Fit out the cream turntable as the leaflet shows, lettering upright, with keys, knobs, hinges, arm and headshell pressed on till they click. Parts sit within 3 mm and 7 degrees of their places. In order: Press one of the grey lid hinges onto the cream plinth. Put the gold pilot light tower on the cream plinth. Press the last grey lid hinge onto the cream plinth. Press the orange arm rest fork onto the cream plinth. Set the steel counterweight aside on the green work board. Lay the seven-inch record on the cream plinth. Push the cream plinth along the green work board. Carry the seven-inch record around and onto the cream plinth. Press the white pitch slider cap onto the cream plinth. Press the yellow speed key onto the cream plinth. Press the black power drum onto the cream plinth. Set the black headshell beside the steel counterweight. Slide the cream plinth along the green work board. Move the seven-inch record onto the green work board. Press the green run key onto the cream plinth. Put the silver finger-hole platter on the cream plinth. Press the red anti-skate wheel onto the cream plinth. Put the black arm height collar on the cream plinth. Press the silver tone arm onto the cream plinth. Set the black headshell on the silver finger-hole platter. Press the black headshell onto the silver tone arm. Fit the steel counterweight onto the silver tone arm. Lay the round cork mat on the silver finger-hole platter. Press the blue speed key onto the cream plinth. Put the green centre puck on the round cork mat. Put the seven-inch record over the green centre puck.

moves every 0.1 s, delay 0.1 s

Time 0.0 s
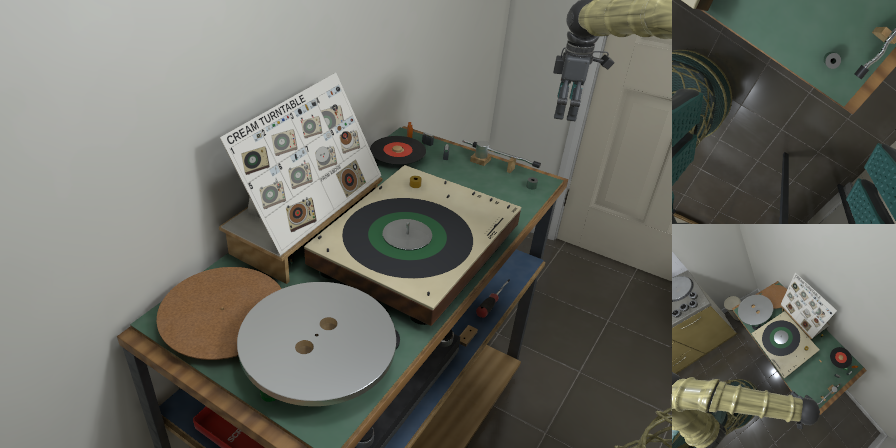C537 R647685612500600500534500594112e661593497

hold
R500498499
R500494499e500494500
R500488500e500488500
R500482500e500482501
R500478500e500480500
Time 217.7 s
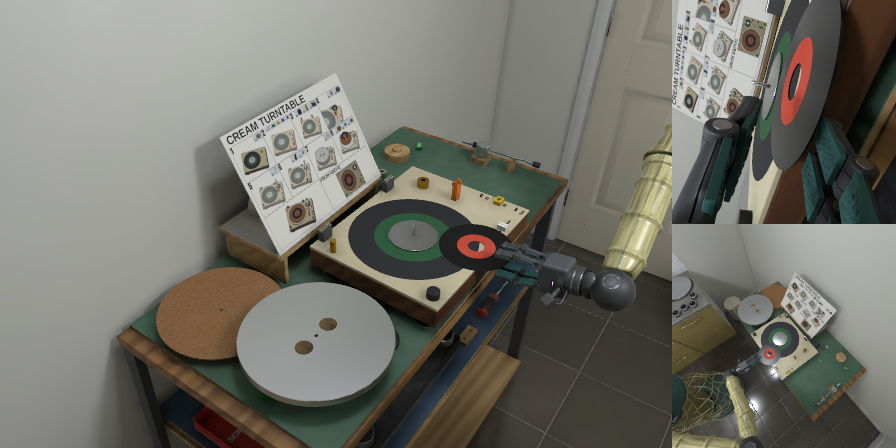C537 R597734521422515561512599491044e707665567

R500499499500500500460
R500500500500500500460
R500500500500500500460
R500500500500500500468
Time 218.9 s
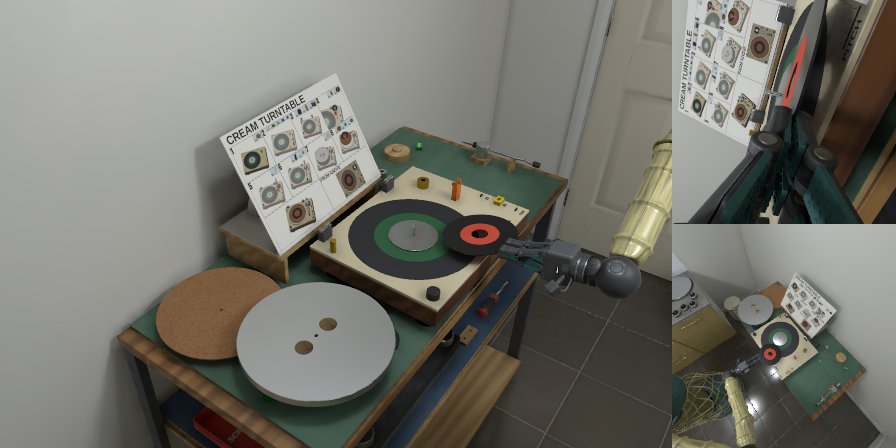C537 R600727525422515561512599490001e716660568

R533500546500500502500
R532500545e571502495
R532499544501500501500e571503491
R532499545501500501500e568504488
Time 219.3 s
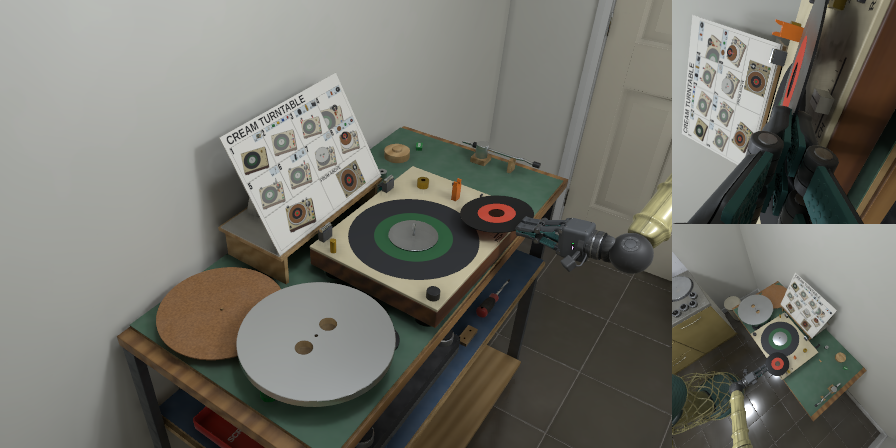C537 R614727545421514560510599490001e746658568

R532499545500500502500
R532500545
R532500544500500501500
R532499545501500501500
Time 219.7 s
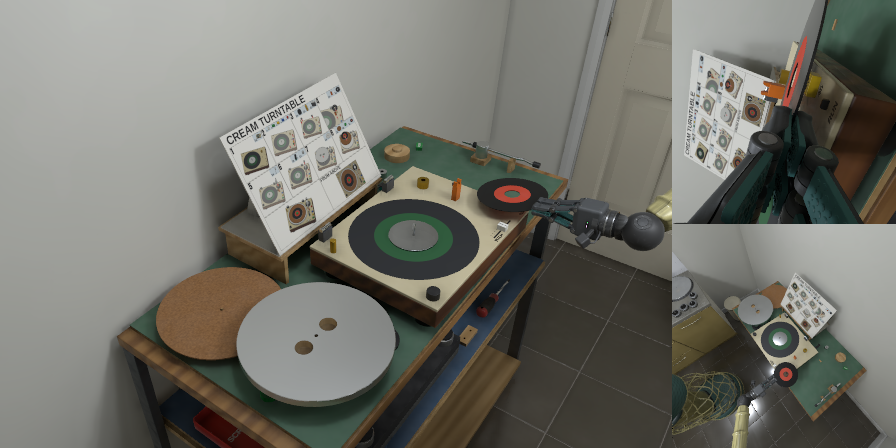C537 R628726564421512560508599491001e774660561

R532499544501500502500
R529503541
R525508536500501501500
R518513525
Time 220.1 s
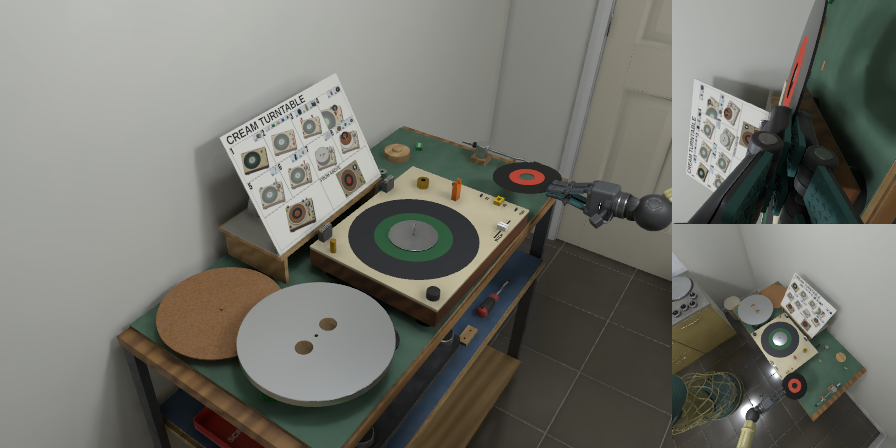C537 R643728586421510560506599491001e796665550

R510517514
R504519506
R502521503
R501522501
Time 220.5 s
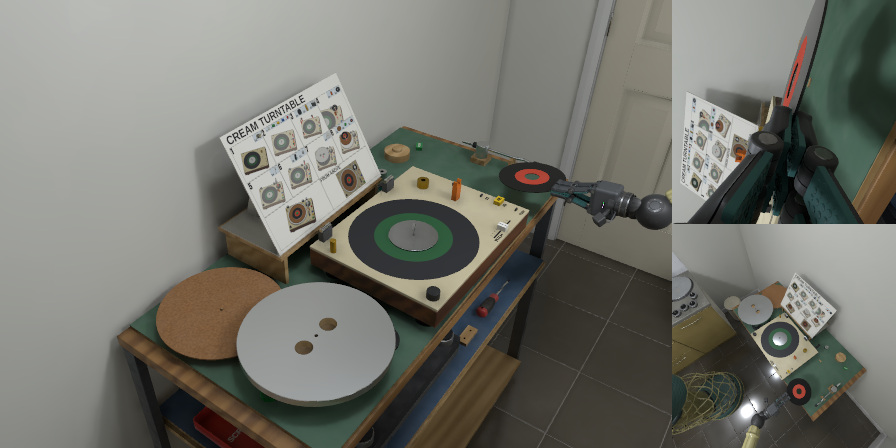C537 R648734591421510560506599491001e795665551

R500522500
R499521499
R500522499
R500520499
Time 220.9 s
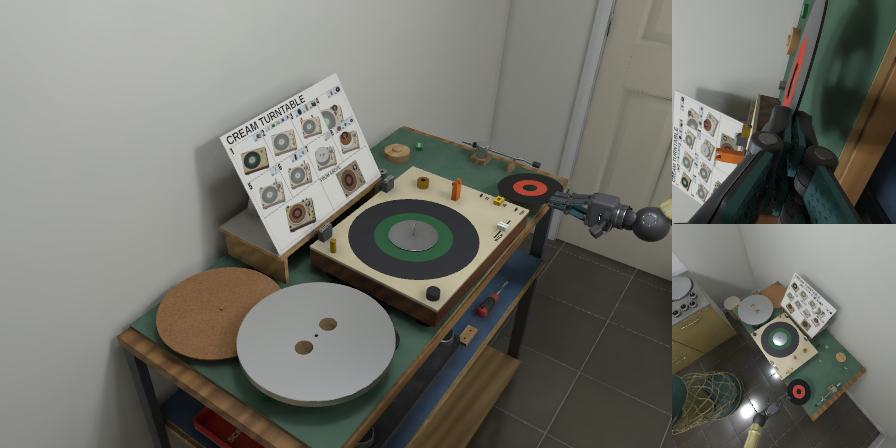C537 R648744592421510560506599491001e789664554

R500518499
R499510500
hold
R500500499
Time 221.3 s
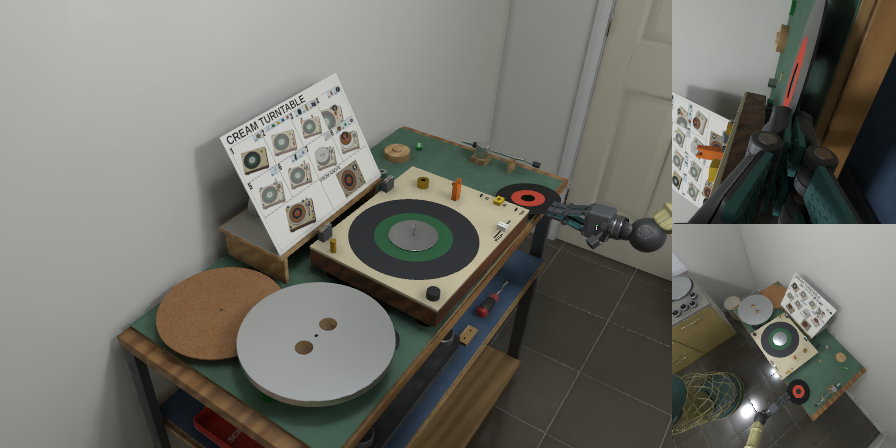C537 R648751592421510560506599491001e782664557

hold
hold
hold
R500507499e496505501
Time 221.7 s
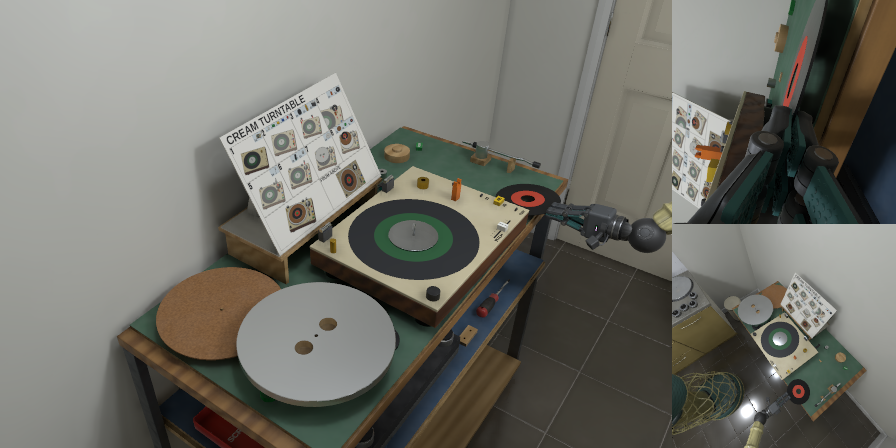C537 R648751592421510561506599491001e782664557

R500514499e491504504
R499511499
hold
hold
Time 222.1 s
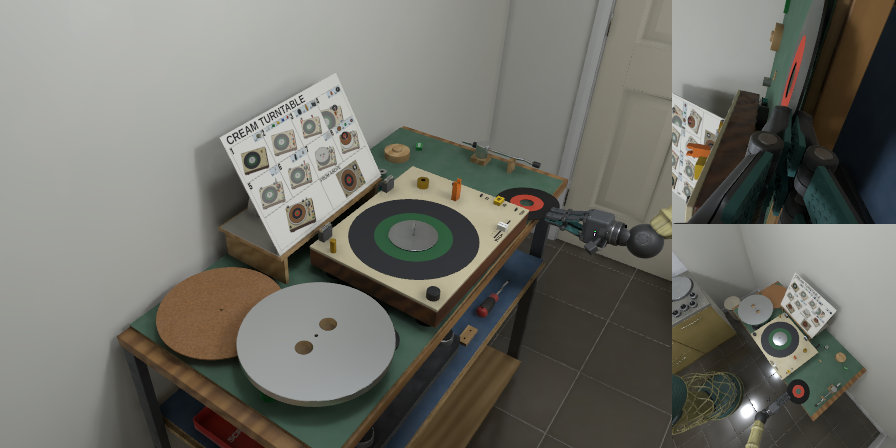C537 R648756592421509561505600492001e779666559

R500499499
R500500500500500500540
hold
hold
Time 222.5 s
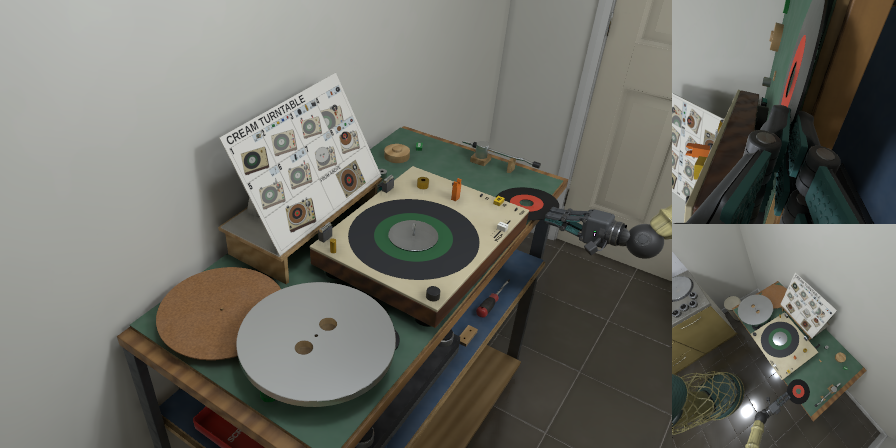C537 R648756592421510561506599492012e779666559

hold
hold
hold
R500499499
R504499496
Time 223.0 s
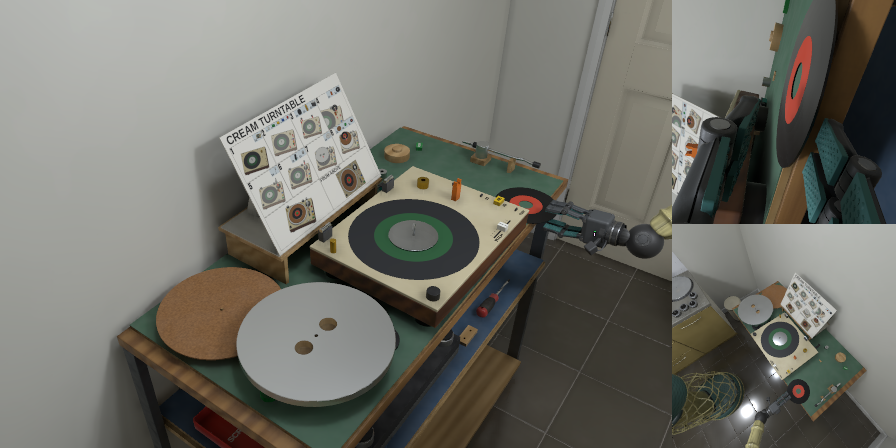C537 R648756592421510561506599491046e779666559

R508499493
R511499491
R512497490
R508487493
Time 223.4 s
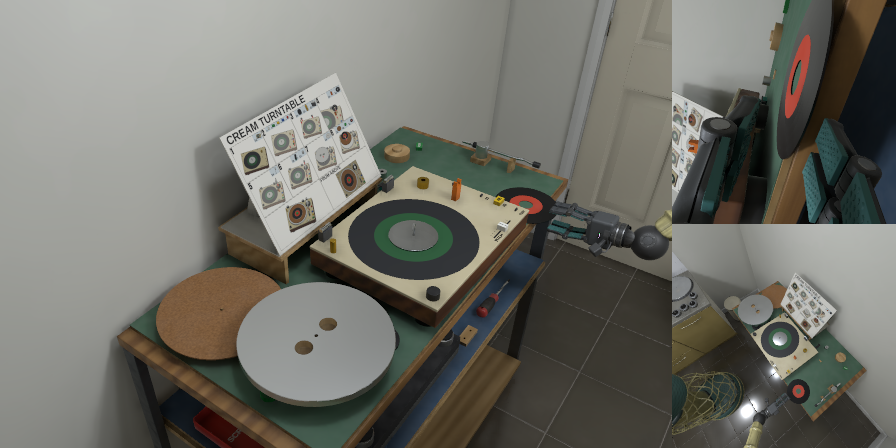C537 R651756589421510561506599492046e782666557

R503473497
R501458499
R500447499
R500443499
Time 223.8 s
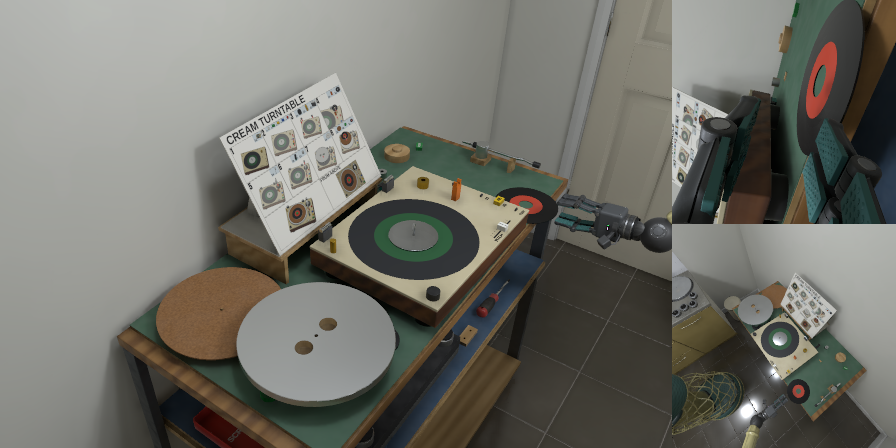C537 R653745588421510561506599491046e794666551

R500442499
R500444499
R499448499500499501500
R499460499
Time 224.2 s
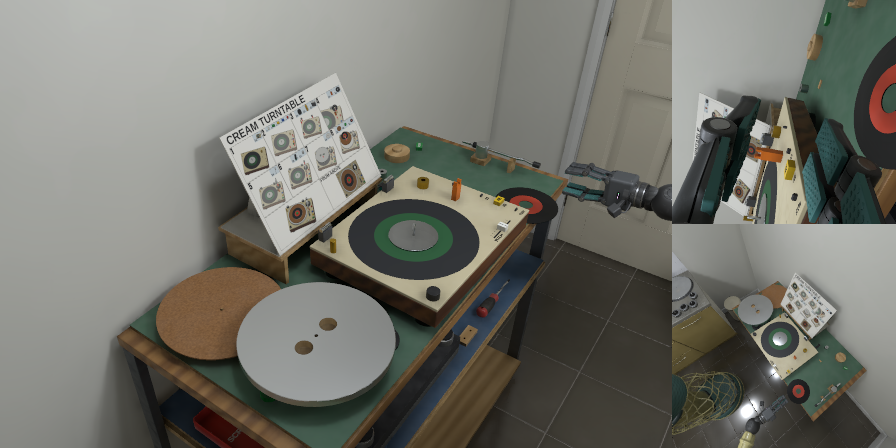C537 R653721588421510561506599491046e809669541

R500473500
R500487499
hold
hold
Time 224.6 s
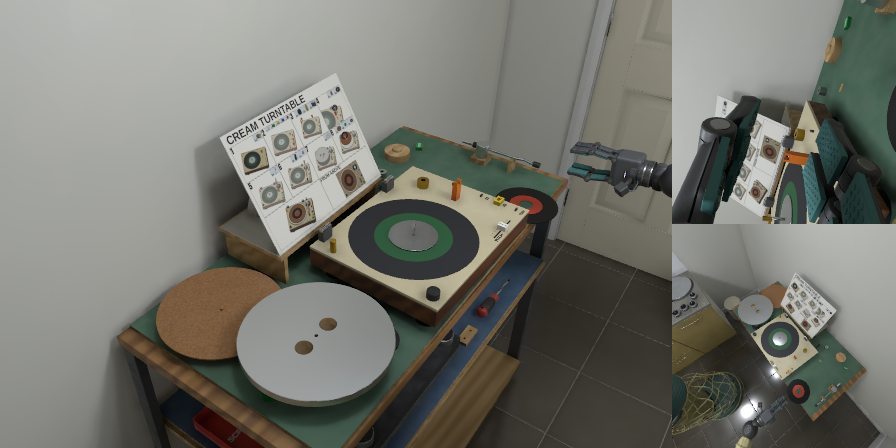C537 R653708587421510560506599491046e813670537

R499500500
hold
hold
B503500500
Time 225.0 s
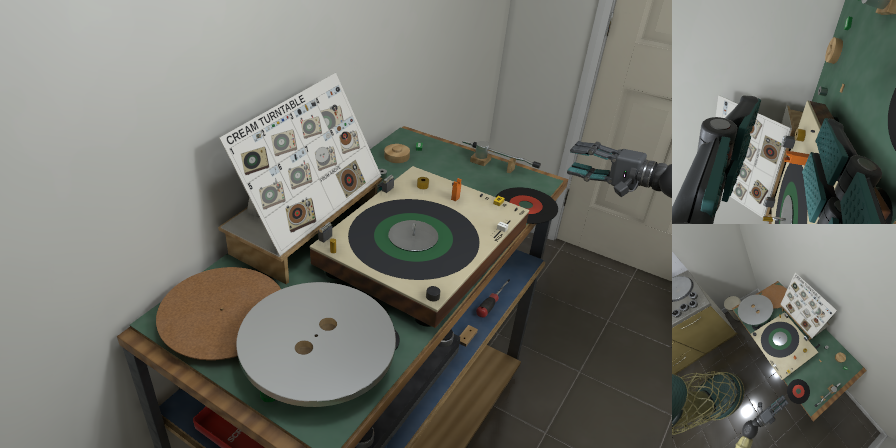C537 R653708588421510560505599491046e813670537

B510500499
R499500500 B520500498
B531500497
B542500496
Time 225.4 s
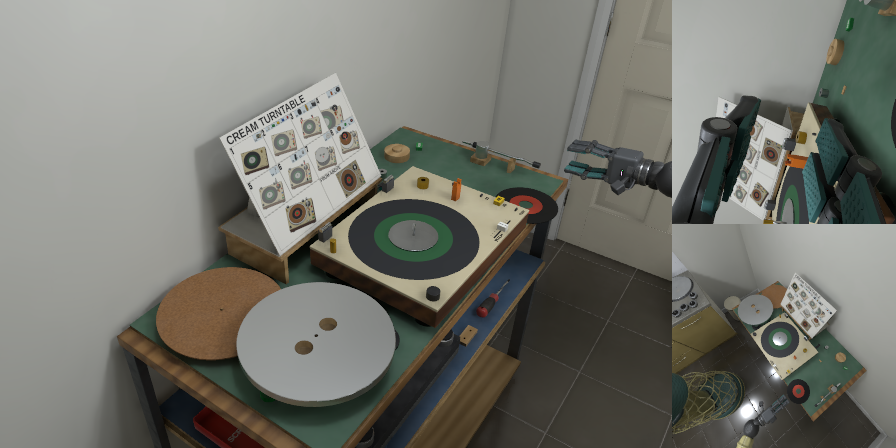C537 R651708590421509561505599491046e810670539

B550500496
B557500495
B562500494
B566500493
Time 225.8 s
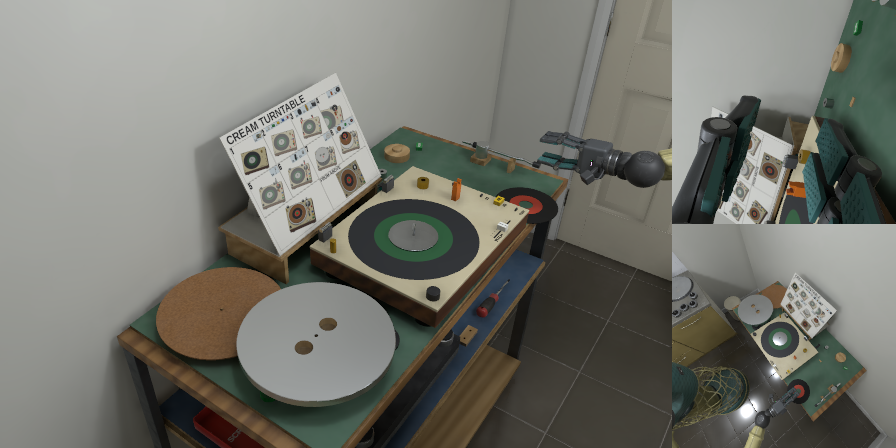C537 R633708605422510562505599491046e790670554

B568500493
B567499494
B564500494
B560500496
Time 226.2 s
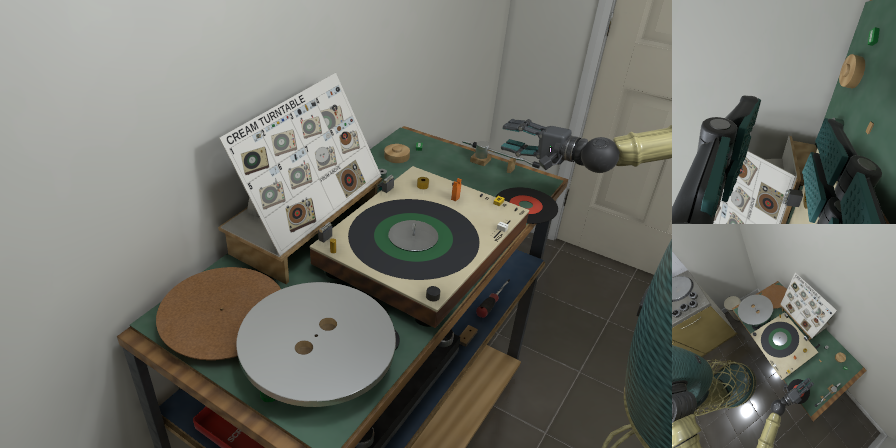C537 R614708623423510563505599491046e770670569

B554500495
B547500495
B538500496
B528500497
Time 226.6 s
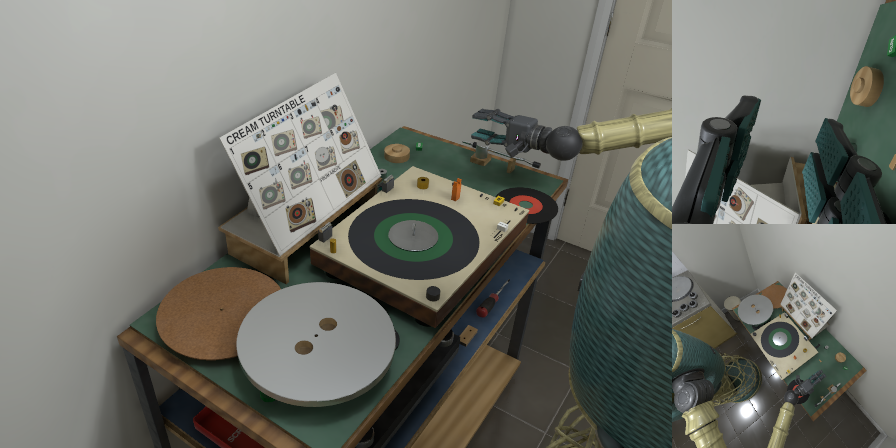C537 R600708636424510564505599491046e758670578

B516500498
hold
hold
hold
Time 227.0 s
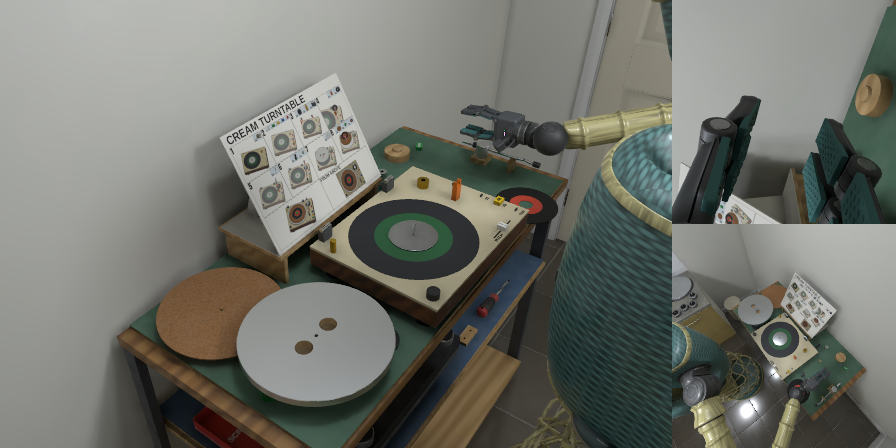C537 R595709641424510565505599491046e753670582

hold
hold
hold
hold
